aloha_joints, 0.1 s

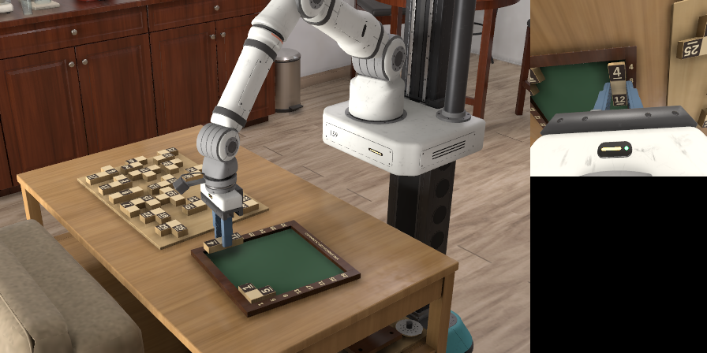R joints -13 52 87 0 41 21, 652 135 45, -1 0 -100, -14 -99 0, 26. Torso joints 562. Base. Camera 1389 1277 835, -54 -72 -43, -80 60 -2
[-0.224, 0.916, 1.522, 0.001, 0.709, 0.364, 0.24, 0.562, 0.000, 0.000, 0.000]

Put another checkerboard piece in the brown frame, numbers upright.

[-0.223, 0.927, 1.522, 0.002, 0.697, 0.363, 0.16, 0.562, 0.000, 0.000, 0.000]
